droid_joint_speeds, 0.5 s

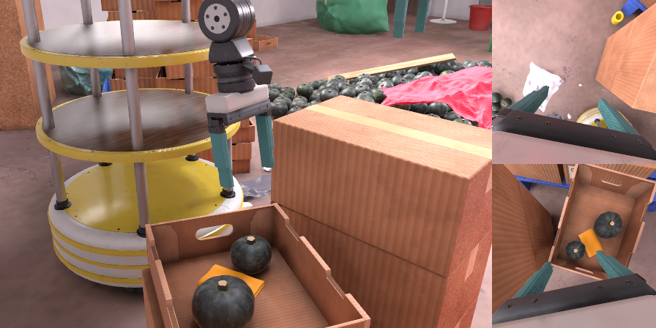R joints 5 78 -8 90 -27 0 19, 619 -205 535, 18 0 -98, 3 -100 0, 98. L joints 29 58 -4 87 -9 31 -23, 582 441 701, 0 0 -100, 0 -100 0, 110. Camera 1145 -771 898, -62 66 -41, 73 69 0

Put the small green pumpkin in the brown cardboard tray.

[-0.01, -0.06, -0.01, 0.07, 0.01, -0.01, 0.00, 0.11, 0.00, 0.00, 0.00, 0.00, 0.00, 0.00, 0.00, 0.00]
